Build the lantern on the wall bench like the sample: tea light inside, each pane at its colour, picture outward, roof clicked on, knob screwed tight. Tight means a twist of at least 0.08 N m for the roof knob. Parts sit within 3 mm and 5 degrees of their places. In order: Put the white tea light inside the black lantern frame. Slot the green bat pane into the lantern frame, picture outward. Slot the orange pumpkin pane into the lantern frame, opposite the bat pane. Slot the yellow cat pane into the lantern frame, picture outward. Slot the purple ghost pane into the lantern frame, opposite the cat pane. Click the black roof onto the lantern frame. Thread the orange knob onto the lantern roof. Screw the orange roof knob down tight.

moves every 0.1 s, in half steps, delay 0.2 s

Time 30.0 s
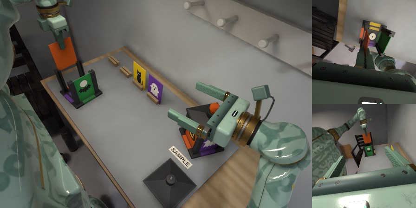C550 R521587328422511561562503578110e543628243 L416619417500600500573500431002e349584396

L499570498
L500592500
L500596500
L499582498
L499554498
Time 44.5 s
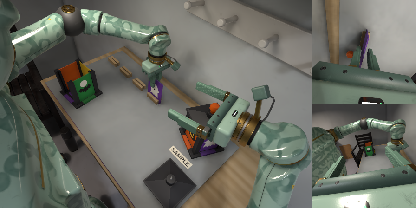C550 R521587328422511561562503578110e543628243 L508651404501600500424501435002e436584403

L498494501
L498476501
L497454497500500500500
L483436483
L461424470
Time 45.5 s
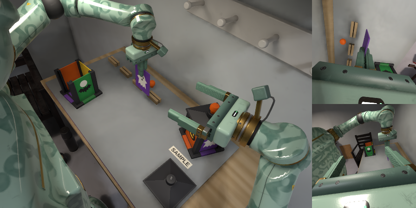C550 R521587328422510561562503579110e543628243 L486628397502600500425501434002e417571409

L398452500500496503500
L398454500500496503500
L398458500498496501500
L393468501498496501500
L389480502500496503500
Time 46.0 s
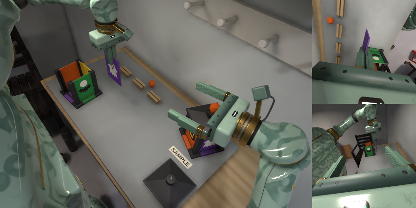C550 R521587328422510561562503578110e543628243 L461616397502600501427502431002e389567410

L388490500500496503500
L388496500500496503500
L389500502498496501500
L393500501498496501500
L415500498
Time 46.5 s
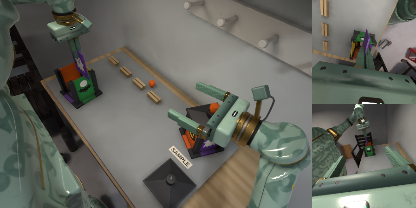C550 R521587328422511561562503579110e543628243 L428614398502600500430502428002e360577403

L442500499500498503500
L470500499
L490500501
hold
hold
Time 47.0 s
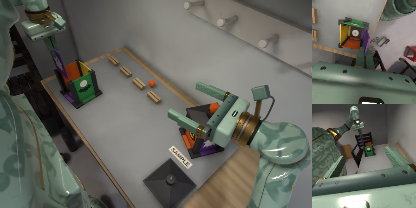C550 R521587328422511561562503578110e543628243 L417614398501600500431501428002e349585396

hold
L496502501500498500500
L493504504
L492506506
L495508504
L500510500
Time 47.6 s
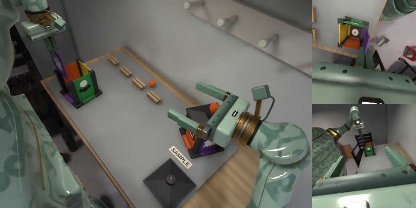C550 R521587328422511561562503579110e543628243 L416614399500600500432500427002e348586396

L500510497
L499510498
L500510500
L500510500
hold
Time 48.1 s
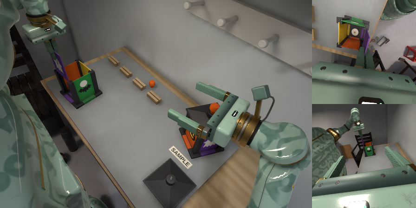C550 R521587328422511561562503578110e543628243 L416618399500600500432500427002e348587395

hold
L499502498
L499518498
L500538500
L500570500
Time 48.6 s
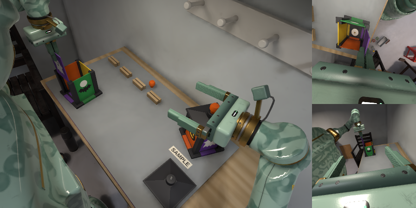C550 R521587328422511561562503578110e543628243 L416619399500600500432501427002e347588394

L500594500e486526483
L499596498e484526484
L499582498e491514489
L499554498e495506494
L500524500
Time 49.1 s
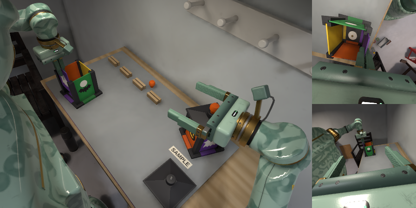C550 R521587328422511561562503578110e543628243 L416643399500600500432500427002e344593391

L500508500500498500500
L500504500500498500528
hold
hold
L499498498
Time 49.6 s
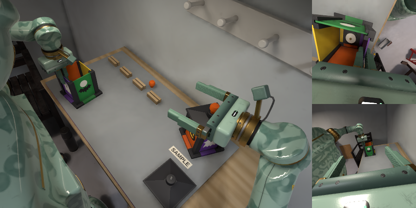C550 R521587328422511561562503578110e543628243 L416647399500600500432500426030e344593391

hold
hold
R509508492488498489500 L500478500
R521520482477496475500 L503456497500500500535
R533530475465494464500 L524444491502496499500
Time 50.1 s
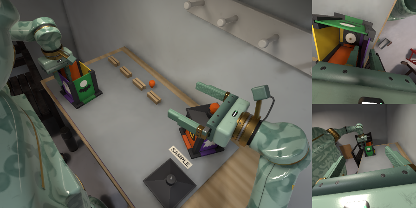C550 R521588328422512561562504579110e544626243 L416647399500600500432500426030e344593391

R544536468457492455500 L548442483500492497500
R550538463453494451500 L573462475499488496500
R553538461453496451500 L594486466500482494500
R559536458456496448500 L599500456501480492500
R565536456459496445500 L601506452501480492500
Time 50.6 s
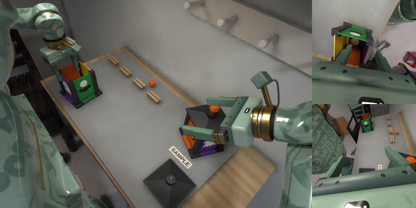C550 R534598319436566540560511579110e554601239 L432634394503600501440503420065e358582402

R569536452464498442500 L598510449499480490500
R574538451469502438500 L597514445499480490500
R579538452480504436500 L595512439497480490500e618480519
R585536452490504432500 L592512436497480490500
R586536454500504432500 L591512437499478490500
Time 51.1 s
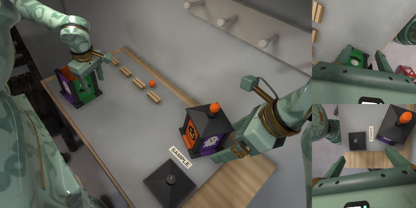C550 R552608307478596515564503577110e554584233 L456636380509600502454507411065e390572411

R585534458508504435500 L591512434498478488500
R570524465513502447500 L590512430498480488500
R549514474512500461500 L584512426497480490500
R525508487508500478500 L579512423497480490500
L578512419497480490500
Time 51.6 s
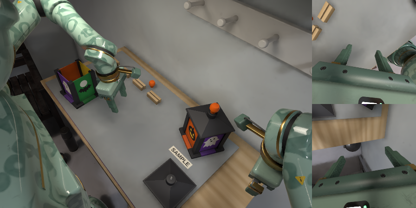C550 R574617296533592519558464573110e550587216 L481640362517598503473508404065e422573408

L578512419497480490500
L575512419497480490500
L570512415497480490500
L564512412495480488500
L562512409495482488500
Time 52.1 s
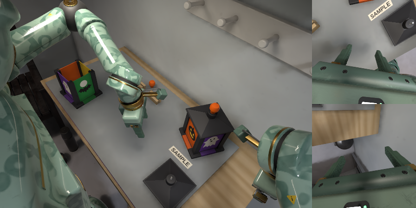C550 R576617295539590521556459572110e550587215 L504643337525597505495506400065e449578393

L559512406497482490500
L559516406495482491500
L554520412494482490500
L538528439495488491500
L520532468498494494500
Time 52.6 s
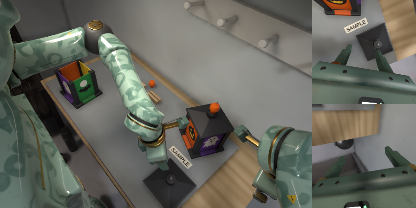C550 R576617295539590521556459572110e550587215 L520648312532595505513501401065e467584372

R498498501 L508520488
hold
L500500500
hold
hold
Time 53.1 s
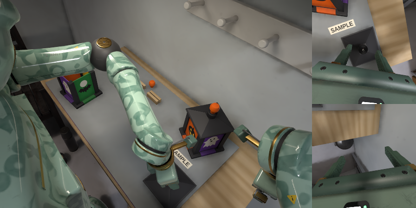C550 R576617295539590521556459572110e550587215 L522652307534594505515500401065e469588367

hold
L500508500
L500518500
L502536499500498500500
L500550500
L500542500
L499524498
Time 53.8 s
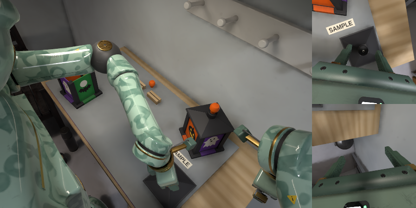C550 R576617295539590521556459572110e550587215 L523660307534594506516500401065e469593366

L499510498
hold
L498500501
L498500501500500500460
L500500500500500500460
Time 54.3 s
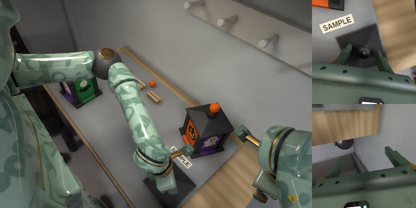C550 R576617295539590521556459572110e550587215 L523663307534594505516500401065e469595366

L499498498500500500460
L499500498500500500490
L500500500500500500490
L500500500500500500490
L498498501
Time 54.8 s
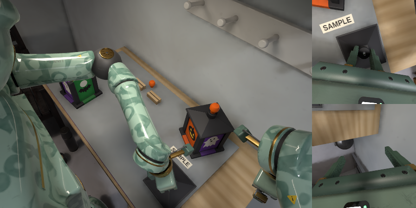C550 R576617295539590521556459572110e550587215 L523663307534594505516500401030e469595366

L498486501
L494470508
L479454534
L465444564500498500500
L455450583
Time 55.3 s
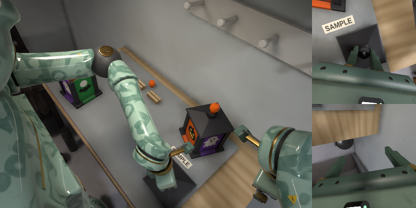C550 R576617295539590521556459572110e550587215 L521657310534594505516500401030e467591370

L450464589501498502500
L445468590501496502500
L444468589501496502500
L440470587
L439470586500498500500
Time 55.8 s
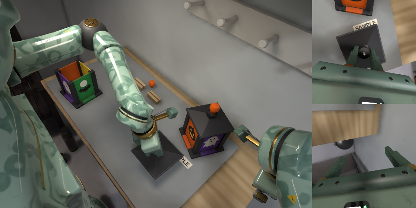C550 R576617295539590521556459572110e550587215 L507647334534594506519500402030e451582392

L437468584500496500500
L436468585501496502500
L433470582
L429470580501496502500
L428468579
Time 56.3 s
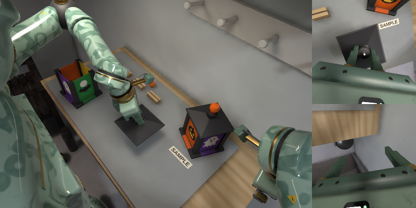C550 R576617295539590521556459572110e550587215 L492639356534594507521500402030e424577408

L428468576
L425468576500498500500e372490506
L423470573500496500500e373494495
L420470570
L419472568498496501500
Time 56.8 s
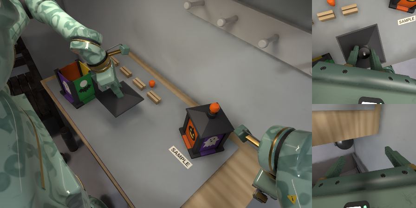C550 R576617295539590521556459572110e550587215 L472630377534594508523500403030e389575412

L416478568
L421488564501498502500
L442498546501498502500
L467506525
L485506513
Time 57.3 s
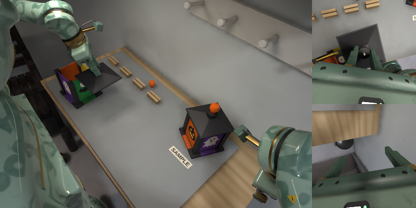C550 R575617295539590521556459572110e550587215 L450625396534594509526500403030e360581403

hold
hold
L499498498
L496498501
L476498509500498500500
L453498521
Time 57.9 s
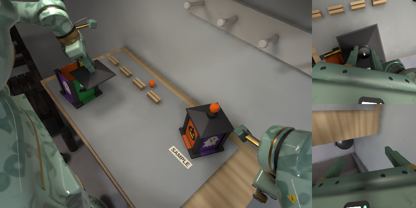C550 R576617295539590521556459572110e550587215 L448626398533594509526500404030e358583402

L427498535500496500500
L413502542
L426510533500496503500
L448516522e468524462
L476518512
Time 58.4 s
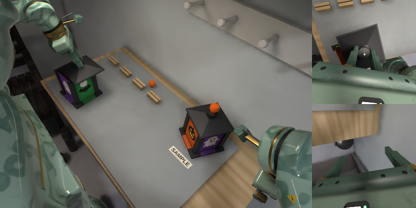C550 R575617295539590521556459572110e550587215 L431626406533594510529500404030e341590389

L493514504
L498508501
hold
hold
hold
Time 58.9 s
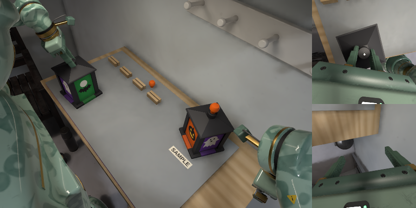C550 R576617295539590521556459572110e550587215 L426630408531594510530500405030e339592387

L499500498
L499504498
L500508500
L500510500
L502510499
L500512497
L500516500498500501500
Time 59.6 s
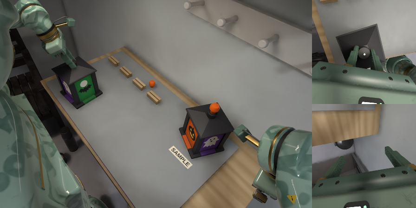C550 R575617295539590521556459572110e550587215 L426631408532594511530501405030e339592386

L500520500
L500524500
L500528500
L502530499
L501502502498500501500
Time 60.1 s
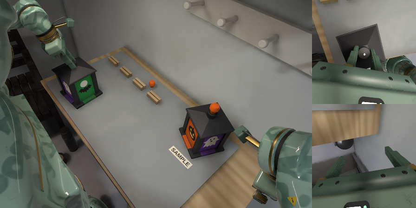C550 R575617295539590521556459572110e550587215 L426632408533594511530501405030e338592386

hold
hold
L500502497
hold
hold
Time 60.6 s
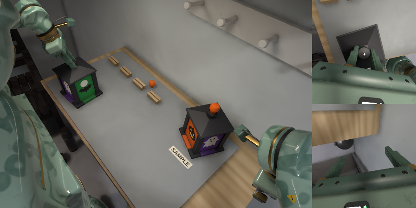C550 R575617295539590521556459572110e550587215 L426632409532594511530501405030e338592386

L500498497
L500496497
L500494497
L500492497
hold
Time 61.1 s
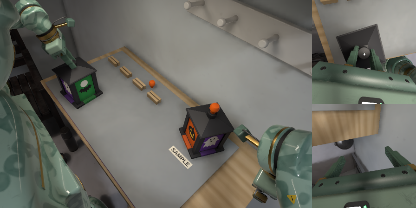C550 R576617295539590521556459572110e550587215 L426632408532594511530501405030e339592386

hold
hold
L499498498
L499502498500500500530
hold
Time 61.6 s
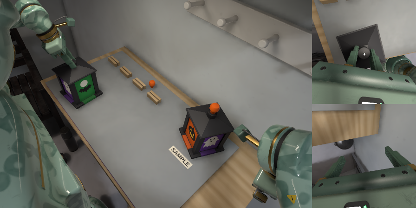C550 R576617295539590521556459572110e550587215 L426631408532594510530500405030e339592386

hold
L500500500
L500496500
L500480500
L502462499500498500500
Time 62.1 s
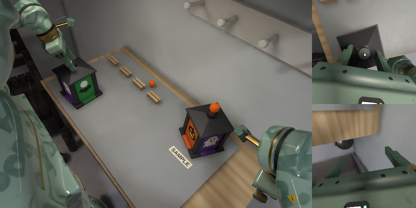C550 R576617295539590521556459572110e550587215 L426631408532594510530500405060e339591386

L511444501496486501500
L525434505488470502500
L540456508483454501500
L550486510480442501500
L553506510480436501500
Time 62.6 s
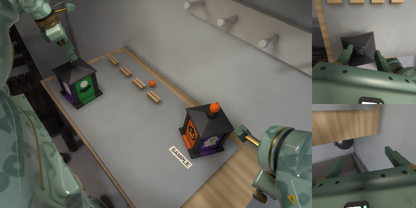C550 R576617295539590521556459572110e550587215 L433618410529595509555492417060e346586394

L555518509480436501500
L555526509482436500500
L554528512483434501500e557482533
L554528512483434501500e559482529
L555526509484434500500
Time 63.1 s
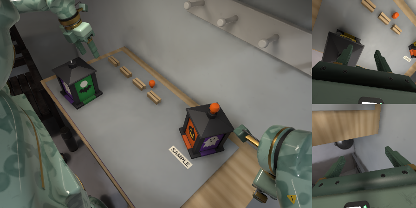C550 R576617295539590521556459572110e549587215 L449624413522597507593481467060e363581405

L555526509486434502500
L553528510486434502500
L553528510486434502500
L553528510487434503500
L553528510487434503500
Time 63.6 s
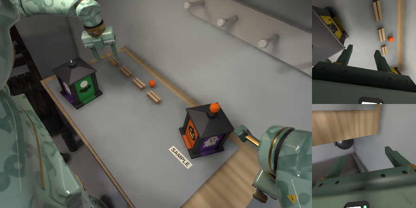C550 R576617295539590521556459572110e550587215 L462631415517598505595482525060e380580411

L555526509488432502500
L555526509490432503500
L556528511491434505500
L554528512493434504500e567510499
L553528510493434504500
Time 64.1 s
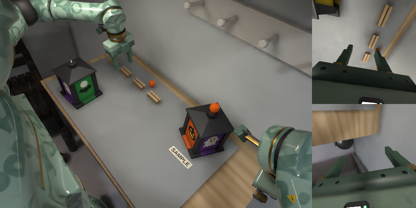C550 R576617295539590521556459572110e550587215 L478639418510599503561492579060e399583413

L553526510493434504500
L555526509495432504500
L555528509497432505500
L553528510497434505500
L554532512497434505500
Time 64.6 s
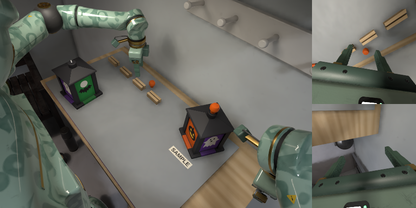C550 R576617295539590521556459572110e549587215 L493647421504600501501499600060e419588410

L552536512498438504500
L536540506500454503500
L519536505500474500500
L507520502500490500500
hold
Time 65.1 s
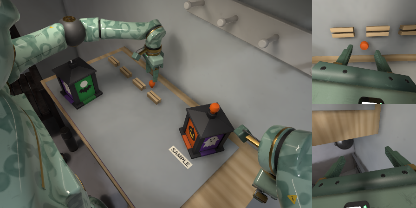C550 R576617295539590521556459572110e550587215 L505658423500600499453501588060e435595403

hold
hold
L500506503
L498518504502500499500
L500536503
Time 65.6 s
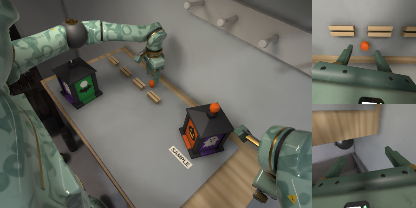C550 R576617295539590521556459572110e549587215 L505660423500600500453500588060e436595403

L500550503
L498542501
L500524500
L500510500
L499504498501500502463
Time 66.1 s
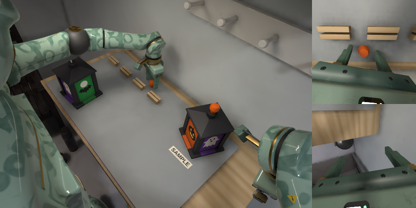C550 R576617295539590521556459572110e549587215 L505669424501600500453500588060e437601401

hold
hold
hold
L498496501
L497484500500502500492
